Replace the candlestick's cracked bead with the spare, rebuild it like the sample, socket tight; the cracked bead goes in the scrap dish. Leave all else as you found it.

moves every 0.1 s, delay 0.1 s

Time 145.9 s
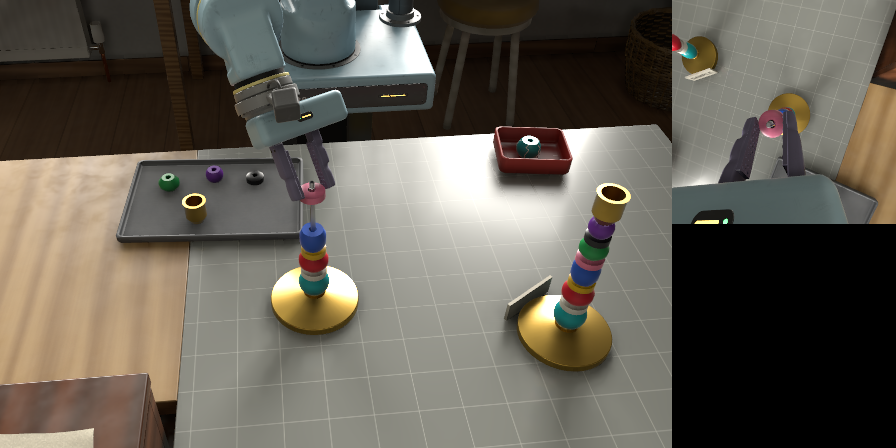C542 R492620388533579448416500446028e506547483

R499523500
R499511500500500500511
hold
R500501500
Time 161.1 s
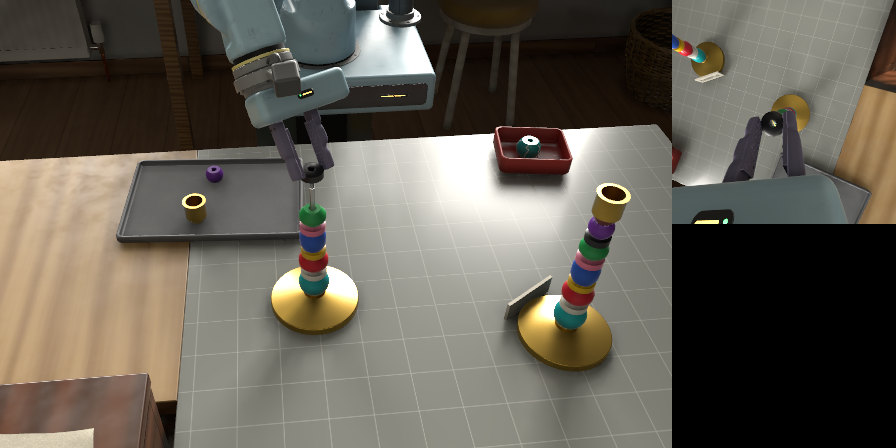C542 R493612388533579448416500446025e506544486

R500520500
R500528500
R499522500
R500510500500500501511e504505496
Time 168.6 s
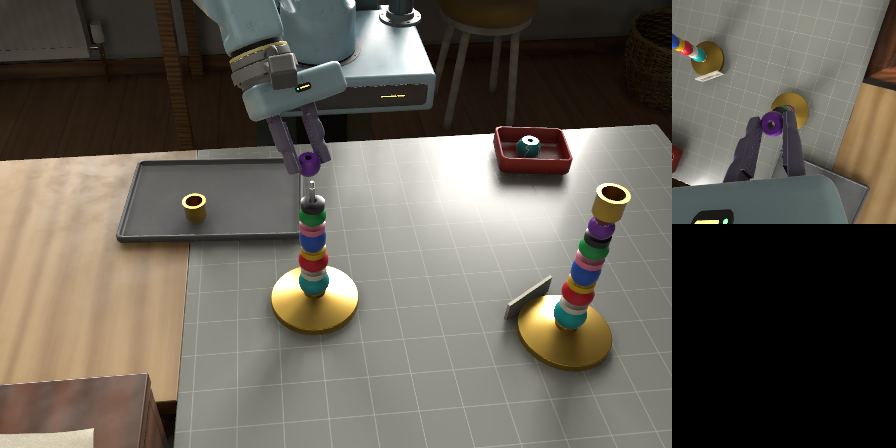C542 R492610389532579448415500447024e506544487

R501507499
R500511500
R500515501
R500518500
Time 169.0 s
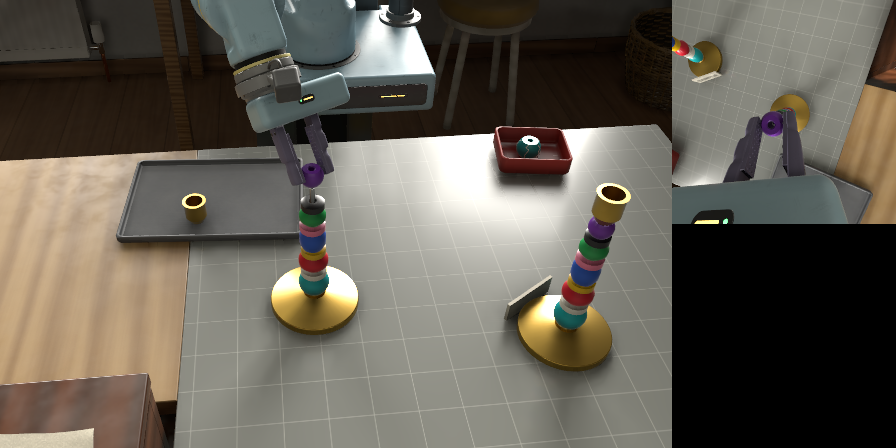C542 R493614388533579448415500447024e506545485

R500515500
R499508500500500500511
hold
R500501500
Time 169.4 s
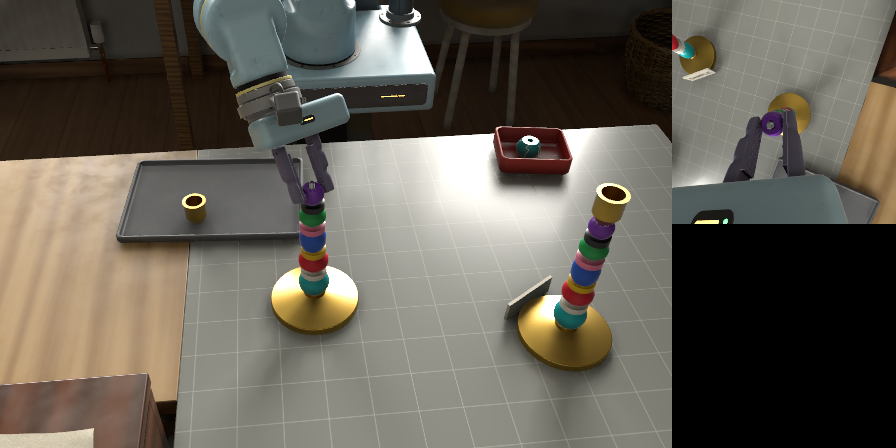C542 R493619388533579448415500447025e506547484

hold
hold
hold
R498491499
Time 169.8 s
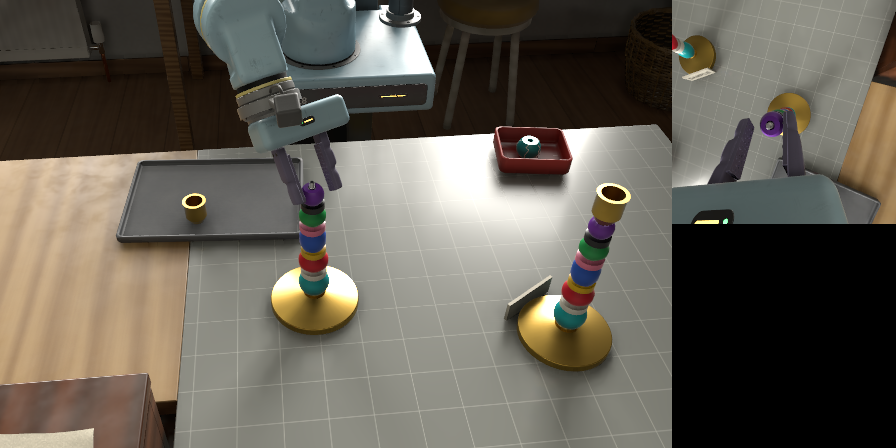C542 R493620388533579448415500447035e506547483

R497483499500499500500
R496481503501493501500
R494486508502484502509
R490499516504471504500
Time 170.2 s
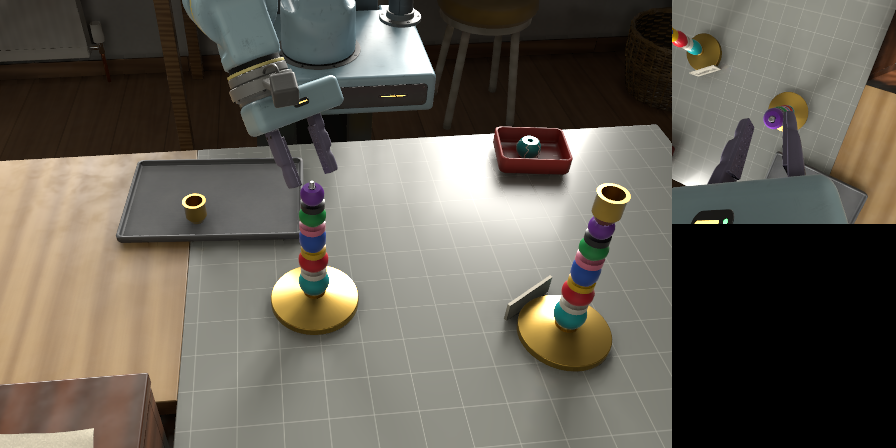C542 R492613389536580452420500441036e504545485

R485513523506460507500
R482522527506454509500
R480525529504450511500
R478525529502449512500
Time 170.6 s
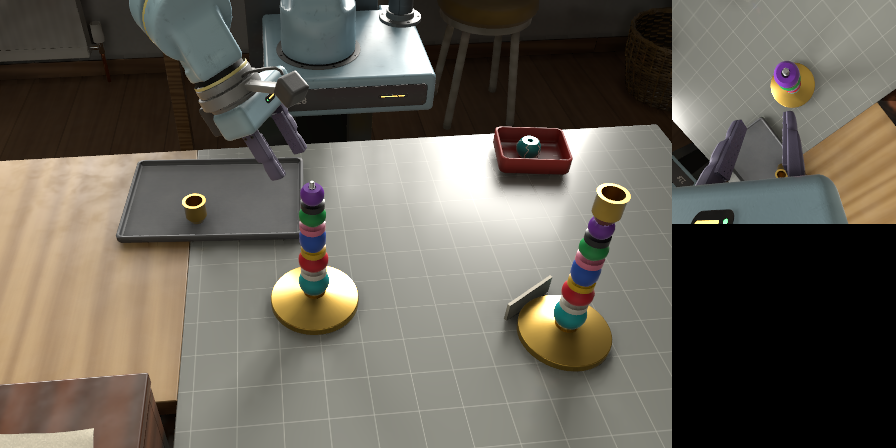C542 R485619399546587483467499405044e493549480

R477526528501448512500
R478525527498449511500
R477525527496448511500
R477524526494449511500
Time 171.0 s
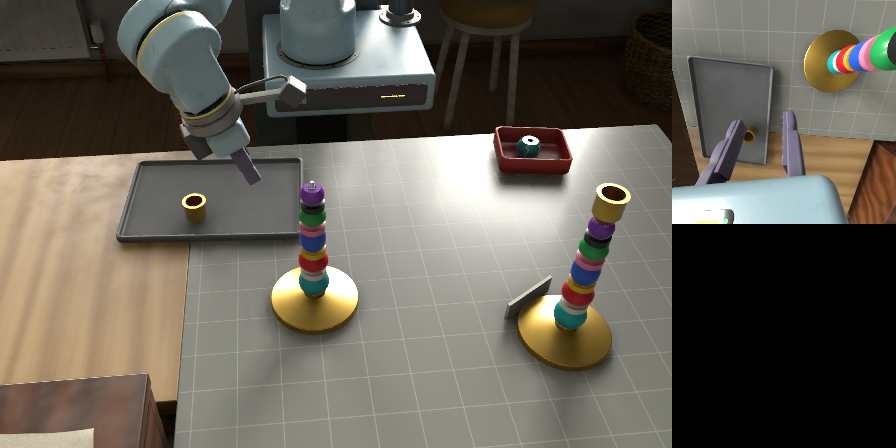C542 R475630411530594513543499410044e486553477

R476525525492448509500
R477524524490449507500
R478524522489450505500
R479523521488451503500
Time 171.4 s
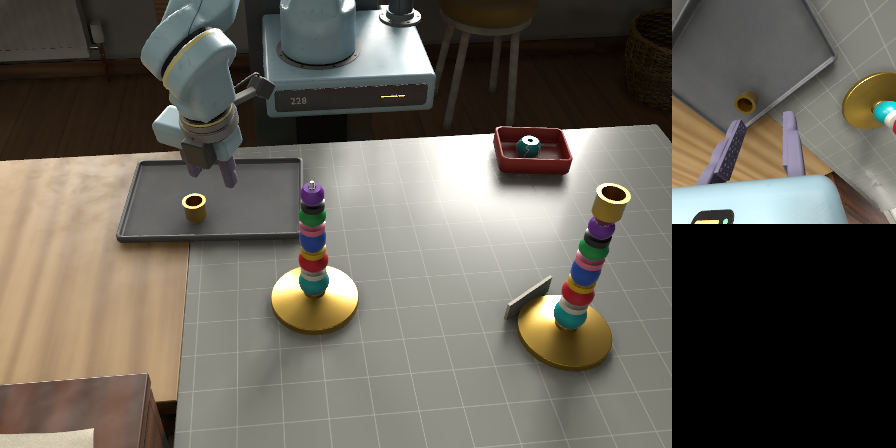C542 R465641422506599514594499465044e484549481

R481521520489454501500
R486515515492465500500
R492509509495478500500
R496504504497490500500
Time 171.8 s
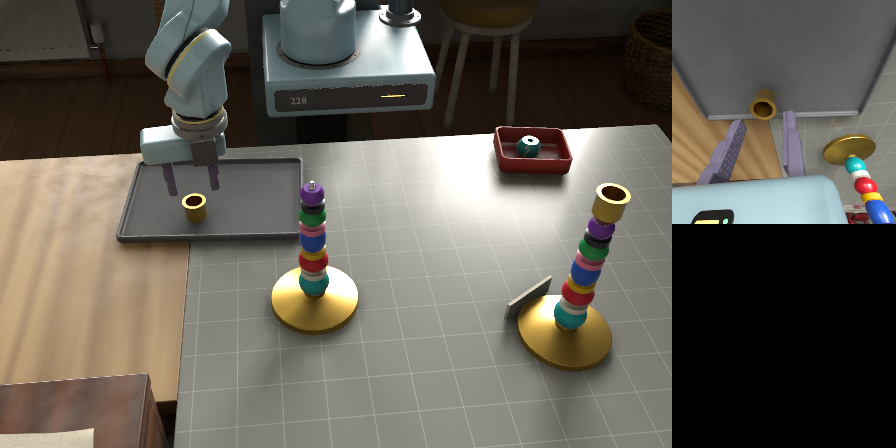C542 R458649430500600502597499524044e476544488

hold
hold
hold
R499508499500500500500
R497516499
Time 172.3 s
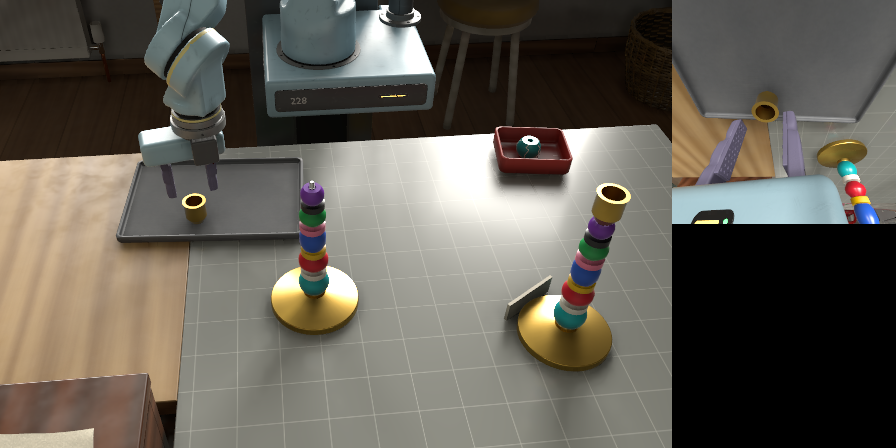C542 R457649430500600500596500529044e474544489

R497521499501500500500
R498522500501500500493
R498516499
R497508499
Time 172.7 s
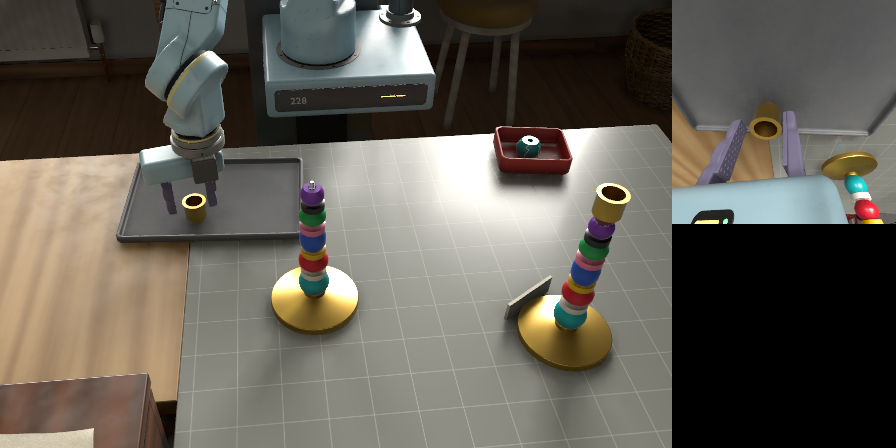C542 R456657430500600501595500530044e472548485

hold
hold
R500500500500500500463
hold
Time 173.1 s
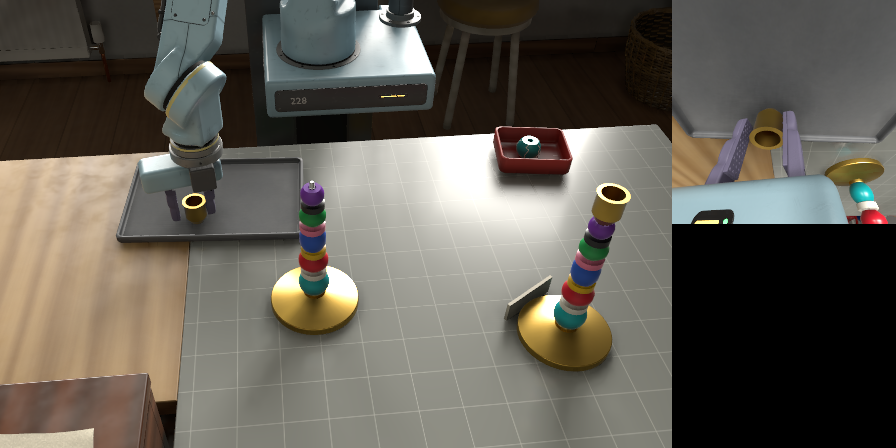C542 R456659430500600501595500530037e472549483

hold
hold
hold
hold
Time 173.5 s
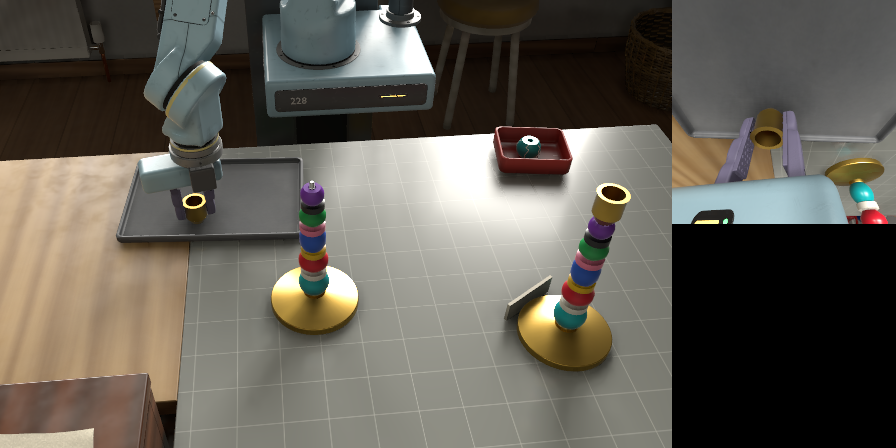C542 R456659430500600501595500530030e472549483

R500490500
R501478499500498500500
R507462494499490500500
R514450487500480500500
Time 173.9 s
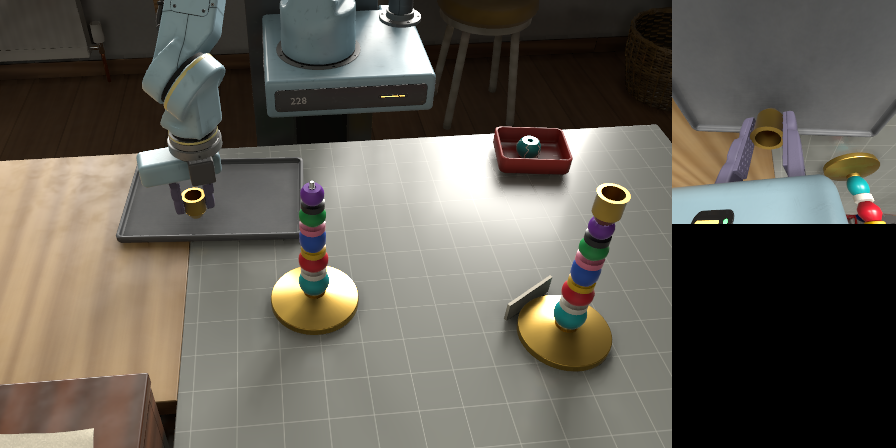C542 R456655429500600501595500531030e472547485

R523448479500469500500
R530452472500460500500
R533454470500455500500
R533454470500454500500
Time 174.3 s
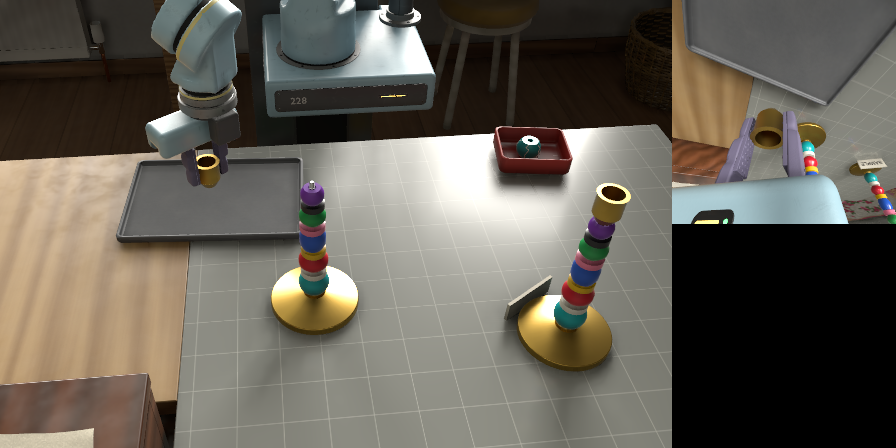C542 R465634421500600500573500569030e475542490

R533454469500453500500
R535457468500453499500
R536467467500455499500
R536476466500457500500
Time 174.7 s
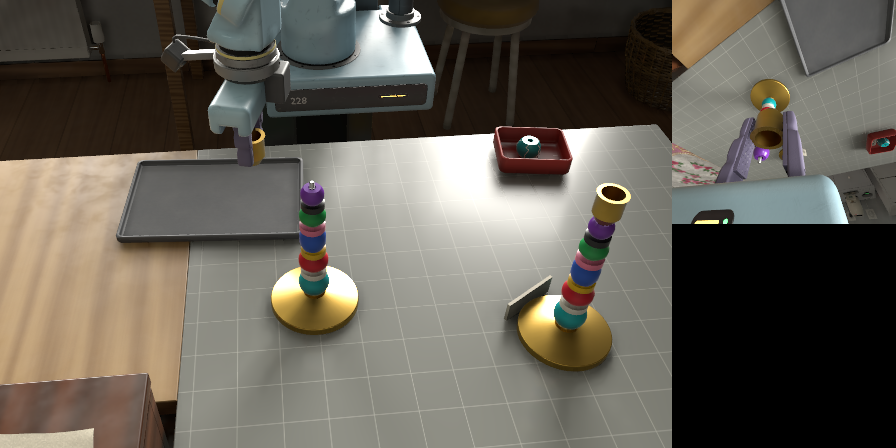C542 R480614407500600501511499599030e479545486

R530487472500466500500
R521495481500477499500
R510499490499489499500
R503500496
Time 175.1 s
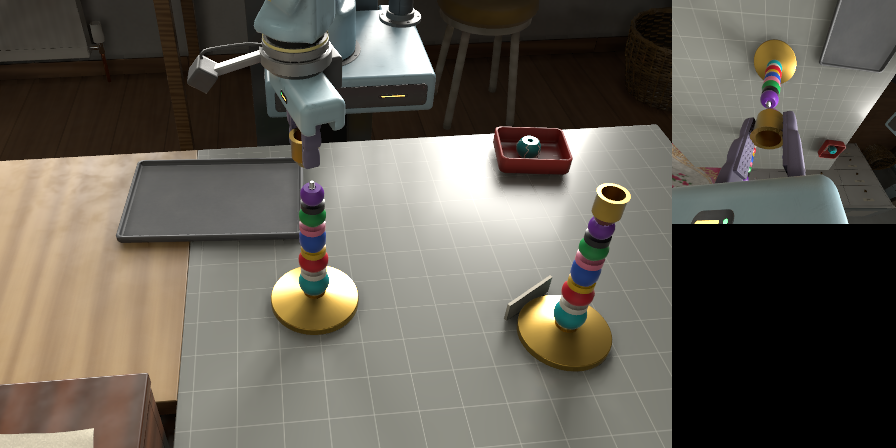C542 R492607395500600501460499592030e485555476

R500499500500499500500
hold
hold
R500507500499501500500
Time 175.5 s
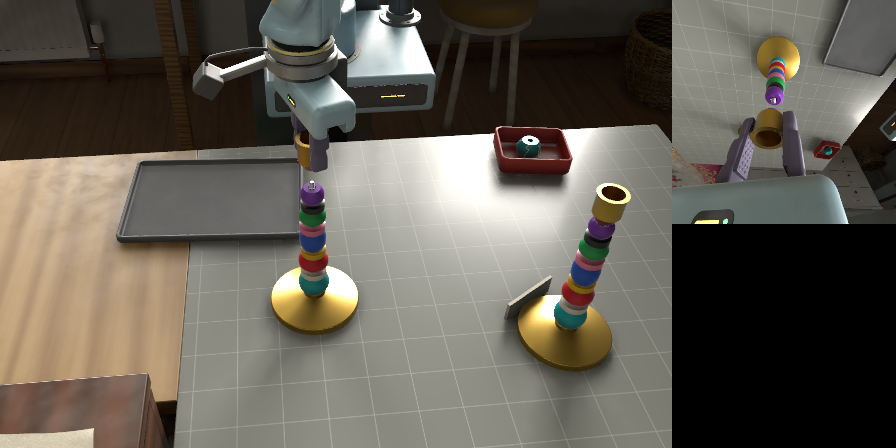C542 R493607394500600501457500590030e485556475

R499513501
R499512501
R500508500
R500508500
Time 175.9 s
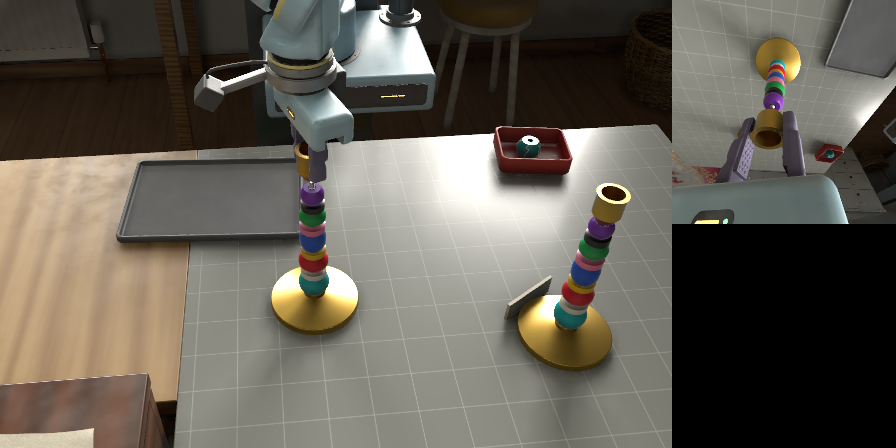C542 R493611394500600500458500591030e484556475

R500507500
R500504500
hold
hold
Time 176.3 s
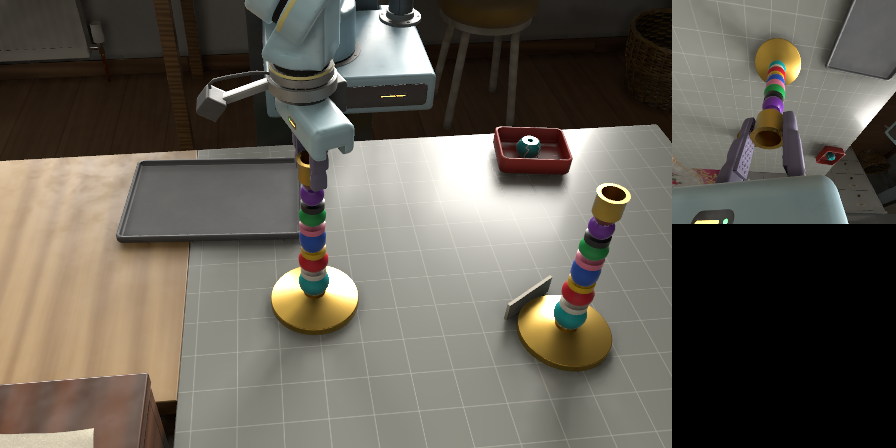C542 R493613394500600500458500591030e484556475

R502502501500521500500
R505501502500542500500
R506501501500551500500
R507501500500552500500
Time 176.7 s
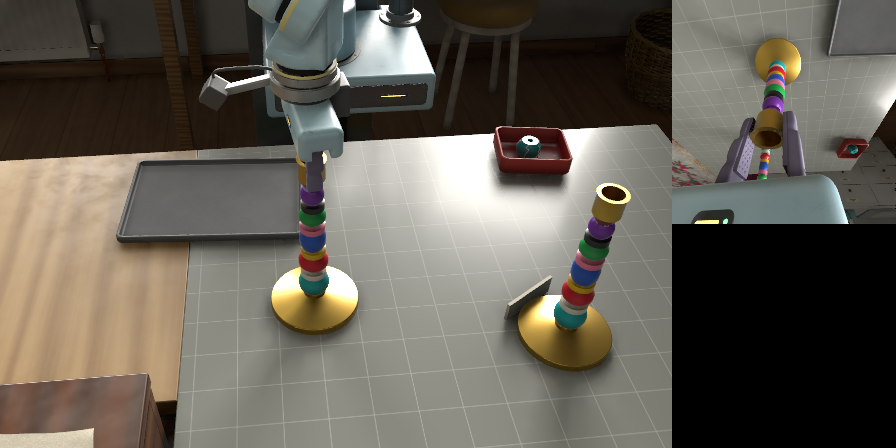C542 R494613395500600500487500599030e486555475

R506501498500552500500
R506501497500554500500
R505502496500554500500
R504502494500554500500
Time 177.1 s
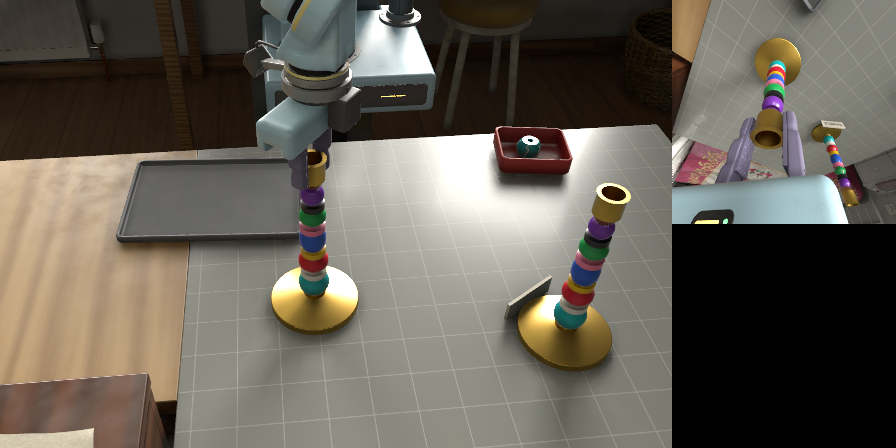C542 R497613394500600500562500578030e492555475

R502502493500555500500
R501502493500555500500
R499502493500555500500
R497502493500556500500
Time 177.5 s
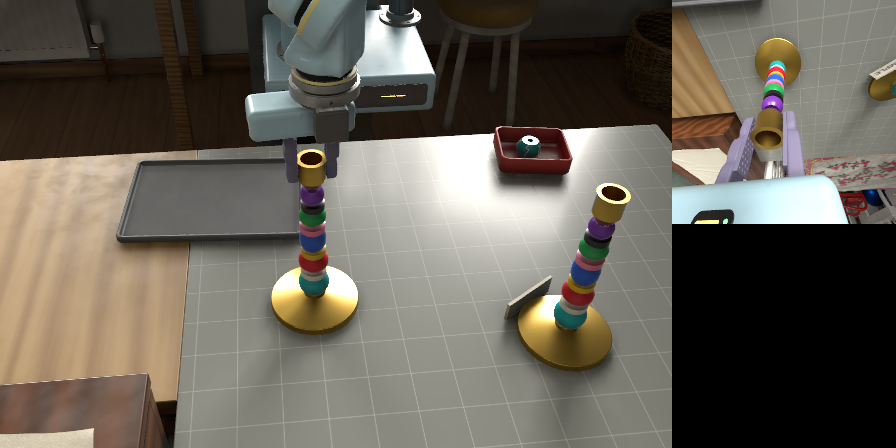C542 R499613391500600500600500508030e497558473

R496502493500555500500
R494502494500556500500
R493502495500555500500
R492502496500554500500
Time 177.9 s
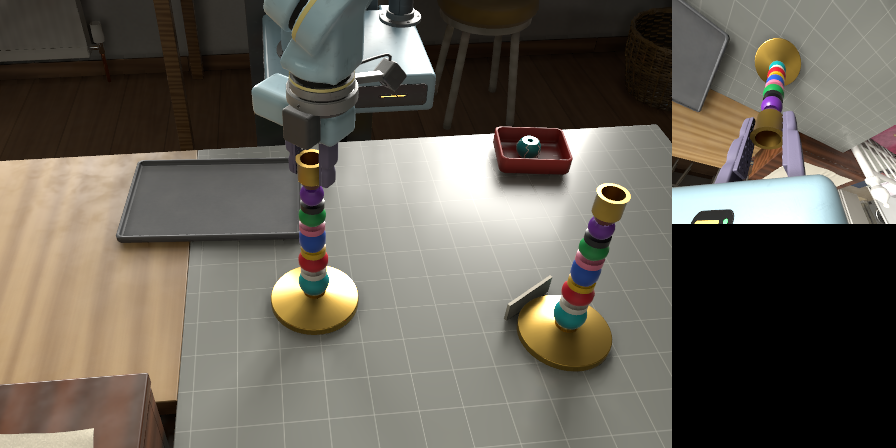C542 R498613388500600500572500431030e500562470

R492502497500555500500
R491502499500556500500
R491502500500556500500
R491502502501555500500
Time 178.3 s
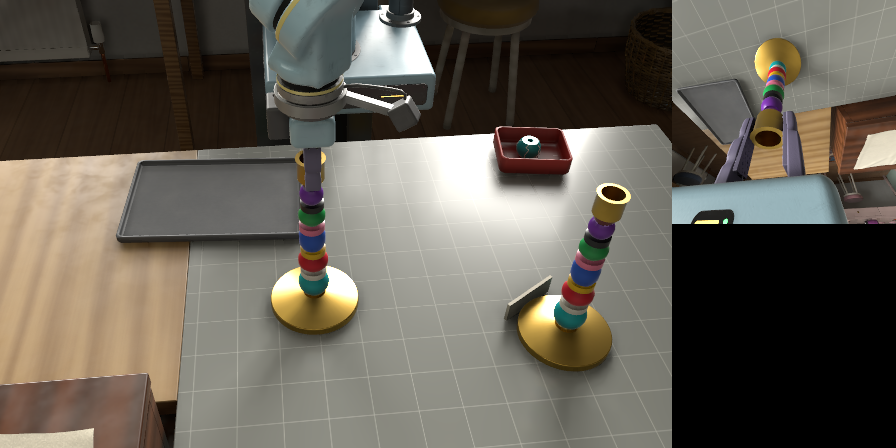C542 R495613387500600499498499400030e502565469

R492502504500555500500
R493502505500555500500
R494502506501555500500
R495502507501555500500
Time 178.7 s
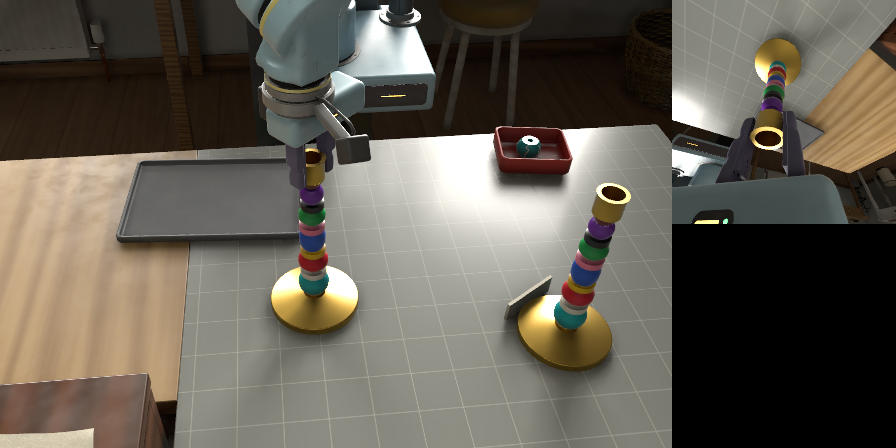C542 R492613388500600499424500435030e505564469

R497502508500555500500
R498502507500546500500
R499502504500523500500
R499502502500506500500
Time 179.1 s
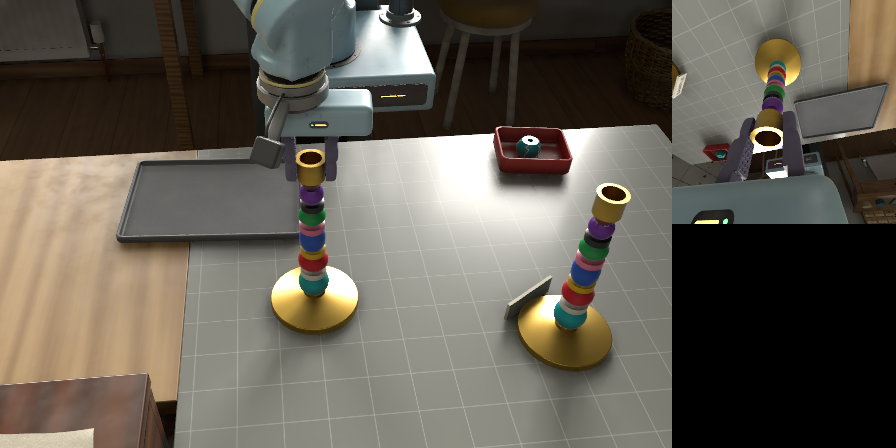C542 R491613391500600499400500506030e510563471

hold
hold
R499503500501500500514
hold
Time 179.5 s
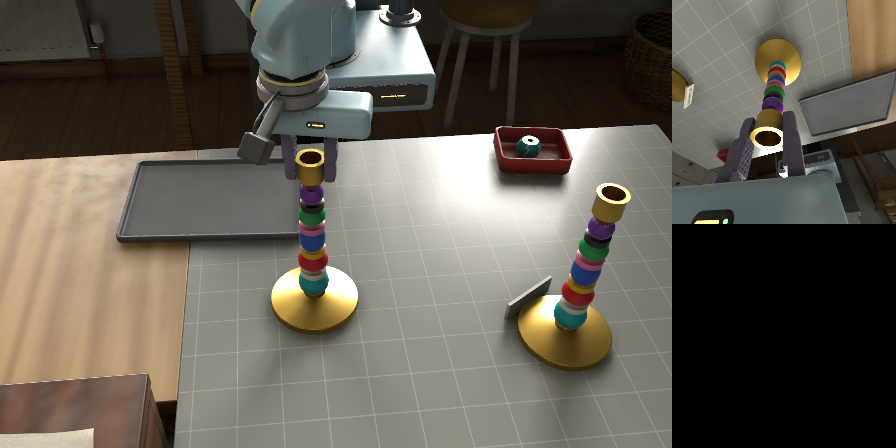C542 R491613391500600499401500512030e511563471

hold
hold
R500499499500489500500
R498499495500468500500
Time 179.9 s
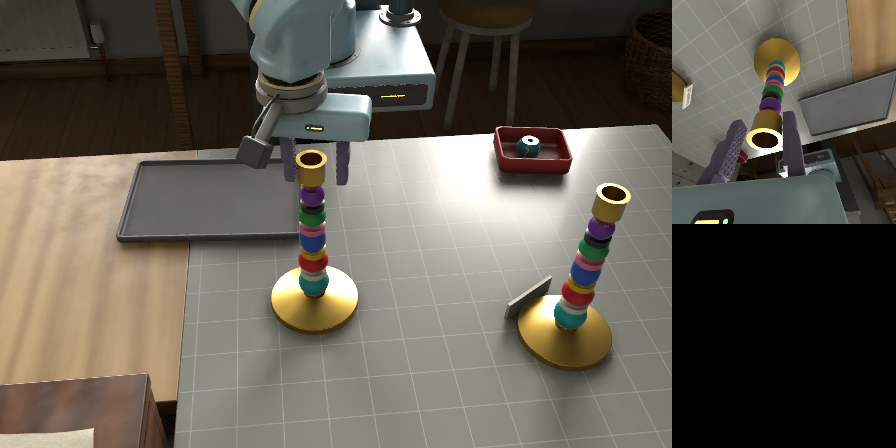C542 R491614391500600500401500511044e510564471

R497499492500453500500
R500500491500447500500
R504500492500445500500
R506500494499445500500
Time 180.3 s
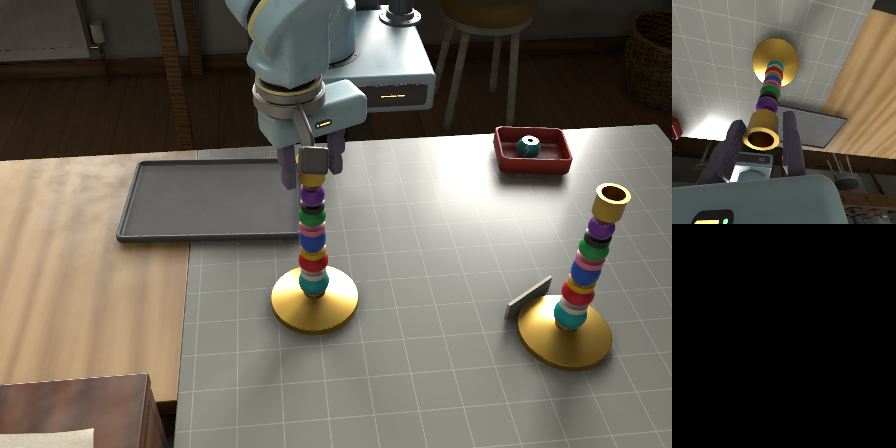C542 R491614388500600500417500444044e505565469

R507500495500445500500
R509499497500444500500
R509500497500444500500
R509500500500445500500
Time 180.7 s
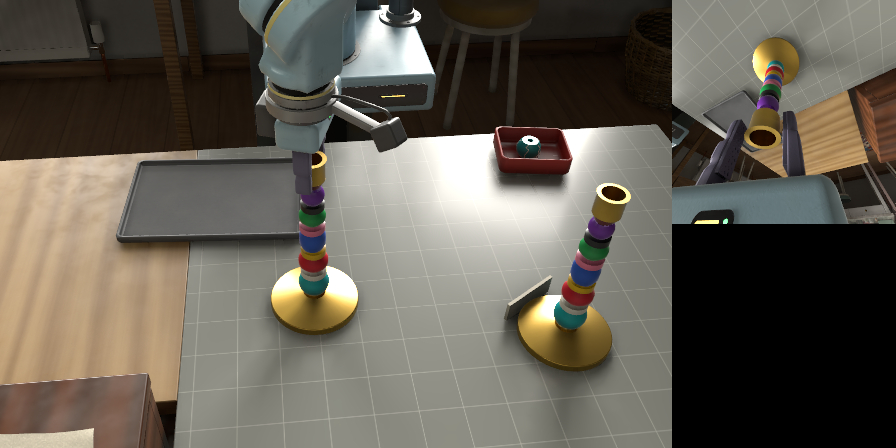C542 R494613386500600500486500401044e502567467

R510501502500445500500
R509500504500445500500
R508499506500445500500
R506500507500445500500
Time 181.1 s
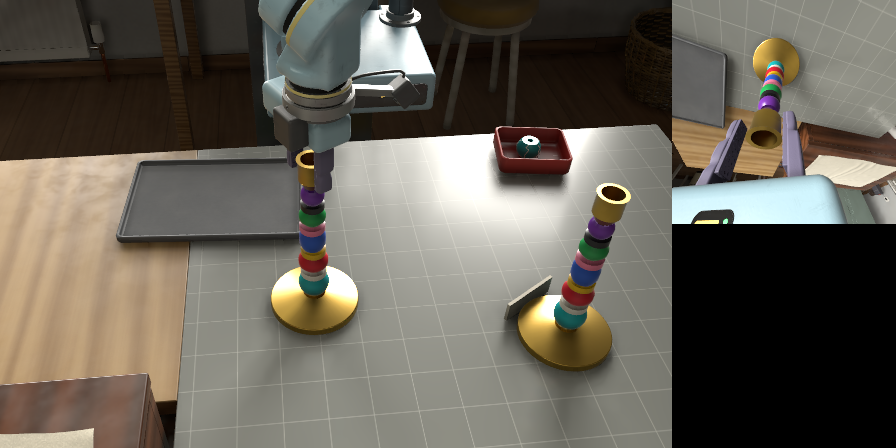C542 R498613387500600500564500423044e501565468

R505500509500443500500
R503500509499443500500
R501500509499444500500
R499500509500445500500
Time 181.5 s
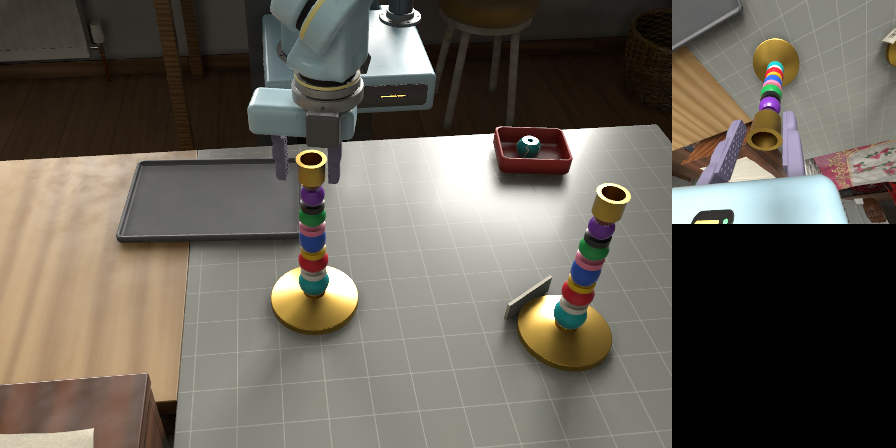C542 R500614391500600499600500497044e498559472

R497500509500444501500
R495500508500446501500
R494499507500447500500
R492499505500447500500
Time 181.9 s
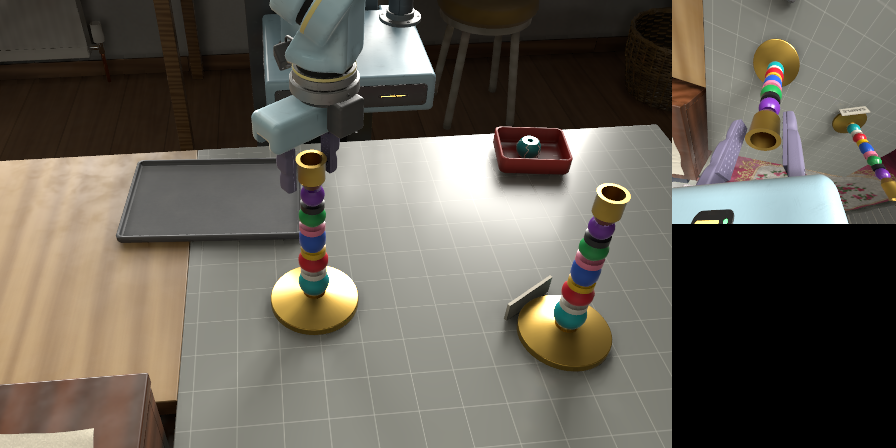C542 R498614394500600500569500572044e494555475

R492500504500448500500
R492501502500448500500
R491500500500448500500
R491499499500451500500
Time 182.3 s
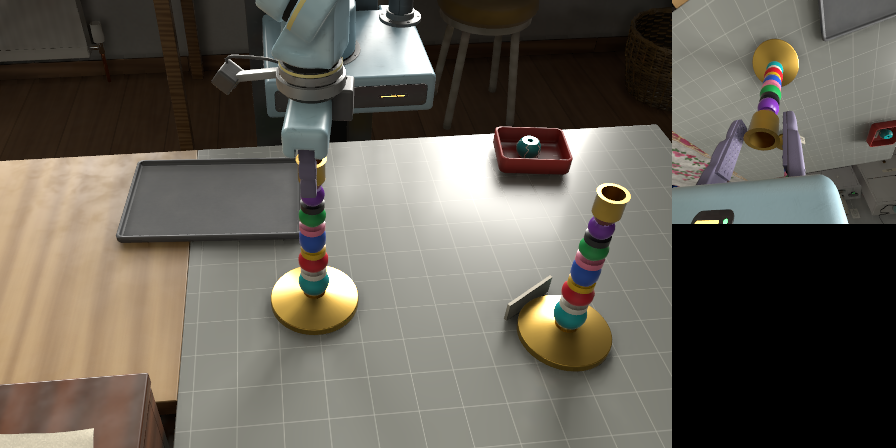C542 R495614396499600500498500600044e488554477

R494500499500467500500
R498500499500487499500
hold
R500500500500500500500
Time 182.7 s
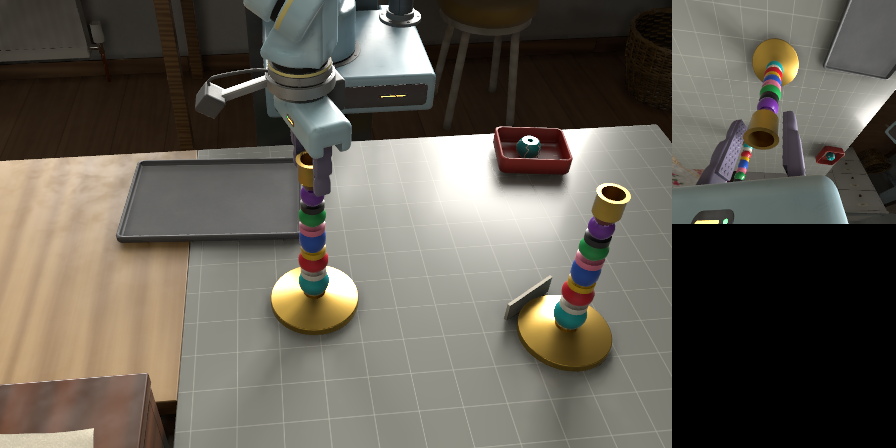C542 R493613395500600500459500591044e484554476

R500500500500500500493
R501500498
R502501495500501500460
R502501496500500501463
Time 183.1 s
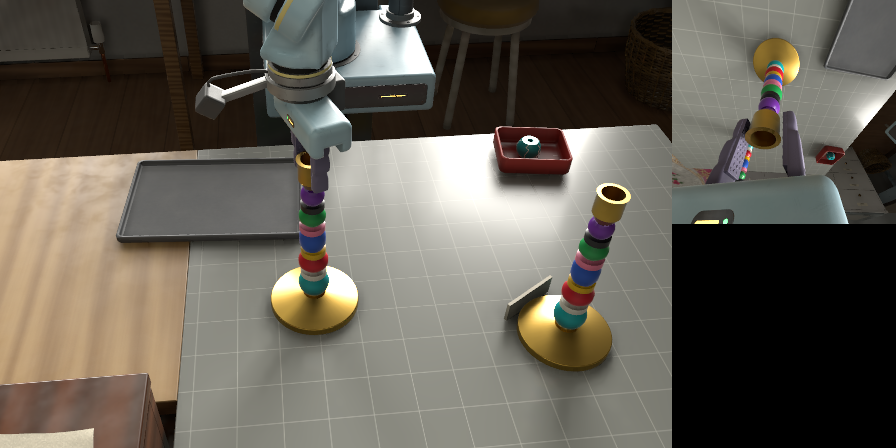C542 R493613395500600500459500591035e484555476

hold
R500500500500500500500
R501500500500502500500
R502500501500517500500
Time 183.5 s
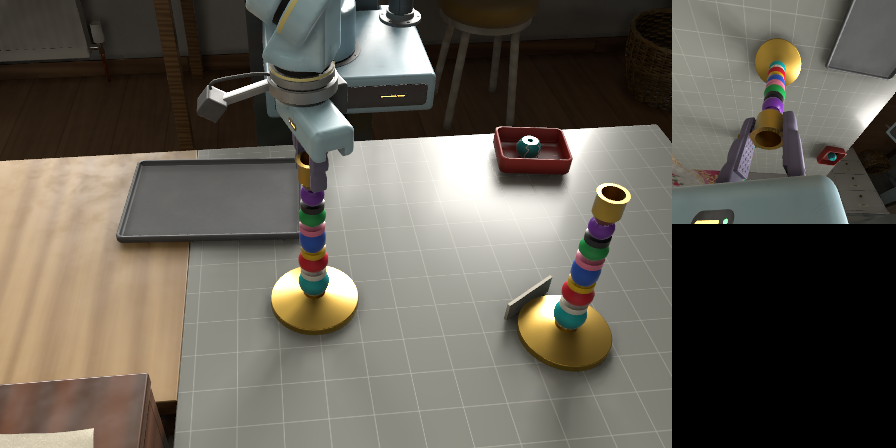C542 R493614394500600500459500591029e485556475

R505501501500537500500
R506501501500548500500
R507501499500552500500
R507501498500552500500
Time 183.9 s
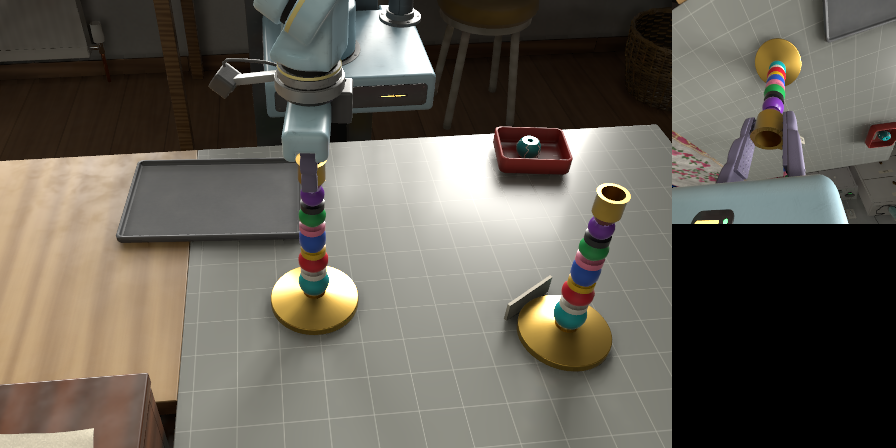C542 R495614394500600500514500599029e488555475

R506501496500552500500
R505501495500553500500
R504502494500554500500
R503502493500555500500
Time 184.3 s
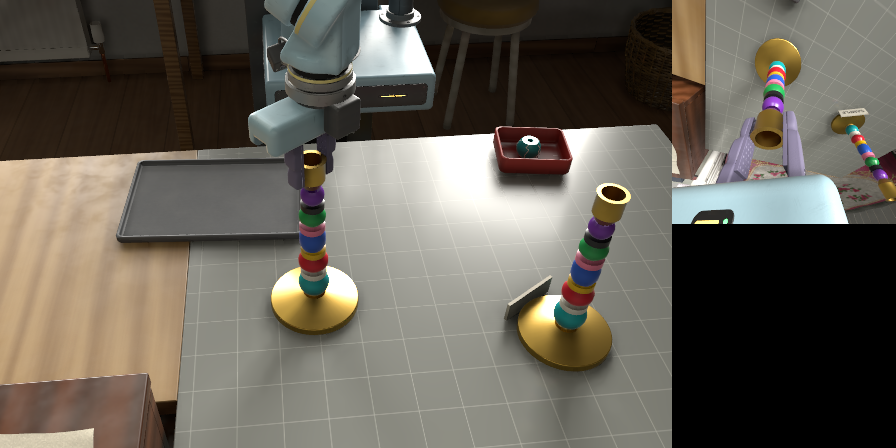C542 R498614393500600500581500559029e494556474

R502502492500556500500
R500502492500556500500
R498502492500556500500
R497502492500555500500
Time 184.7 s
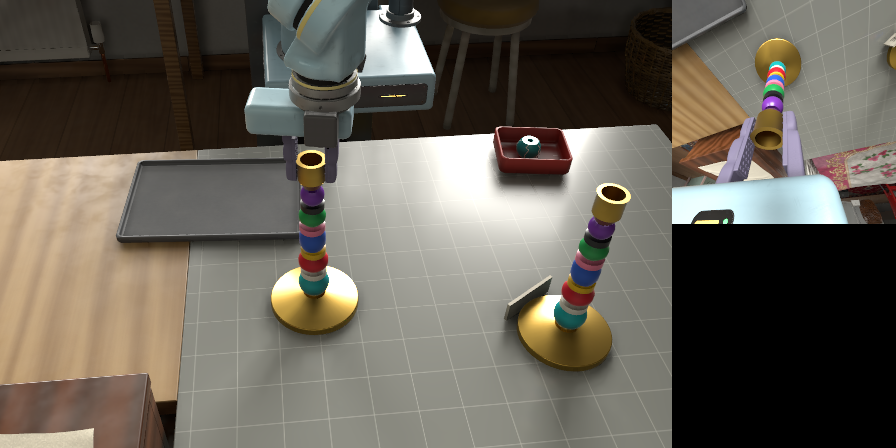C542 R499614390500600500598500480029e499559472

R495502493500556500500
R494502494500555500500
R493502495500555500500
R492502496500555500500
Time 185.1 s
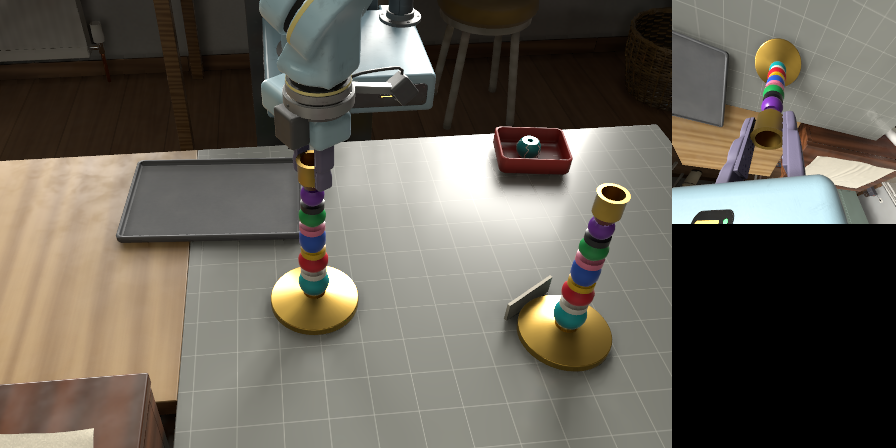C542 R497614388500600500551500414029e501564469

R491502498500556500500
R491502500500554500500
R491502501500555500500
R492502503500556501500
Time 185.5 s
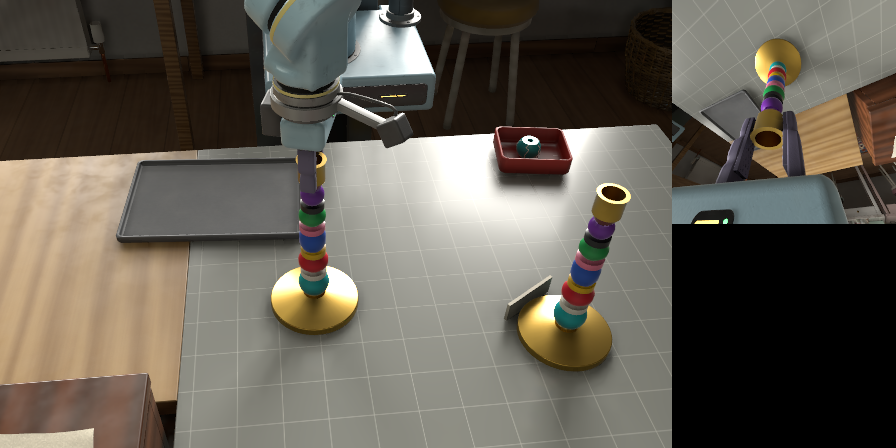C542 R494614387500600500470500405029e503566468

R493502504500555501500
R494502506500555500500
R495502507500556500500
R496502507500556500500
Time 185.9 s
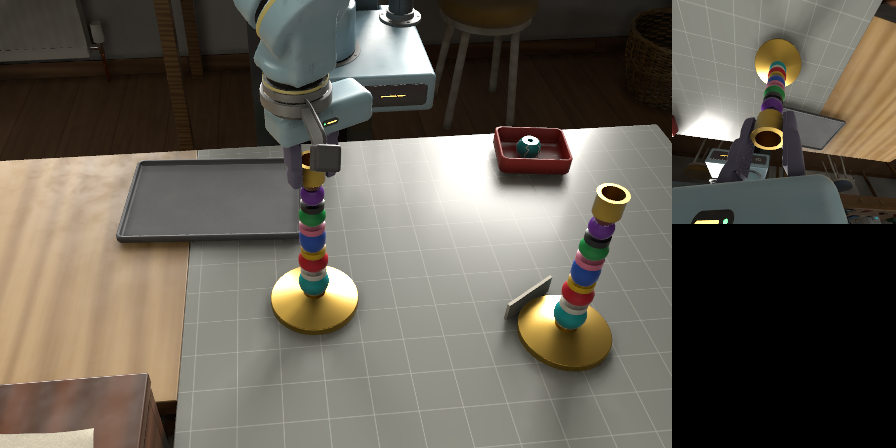C542 R492614389500600499409500459029e507565469

R498502506501548500500
R498502504501528500500
hold
hold
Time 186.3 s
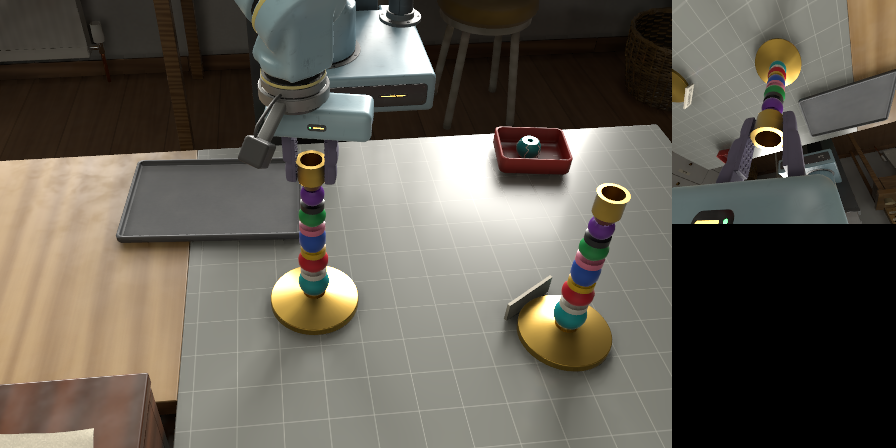C542 R491614391500600500401500513029e511564470

R499502501500500500514
hold
R499501500
hold
